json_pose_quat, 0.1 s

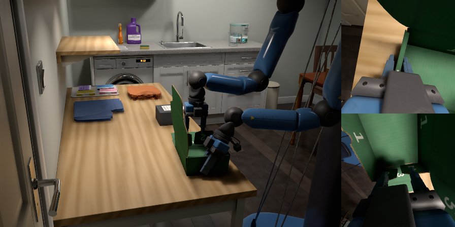R 518 -100 86, 1 0 -100, 100 -4 1, 60. L 545 126 28, 54 15 -83, 4 -99 -15, 24. Base. Camera 880 1119 626, -19 -92 -34, -98 20 1
{"right": {"position": [0.518, -0.100, 0.086], "rotation": [0.005, 0.722, 0.692, 0.004], "gripper": 0.060}, "left": {"position": [0.545, 0.126, 0.028], "rotation": [0.079, -0.957, 0.000, -0.280], "gripper": 0.024}, "base": [0.000, 0.000, 0.000]}

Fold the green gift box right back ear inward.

{"right": {"position": [0.521, -0.100, 0.083], "rotation": [0.002, 0.723, 0.691, 0.001]}, "left": {"position": [0.546, 0.127, 0.020], "rotation": [0.090, -0.952, -0.009, -0.291], "gripper": 0.023}, "base": [0.000, 0.000, 0.001]}
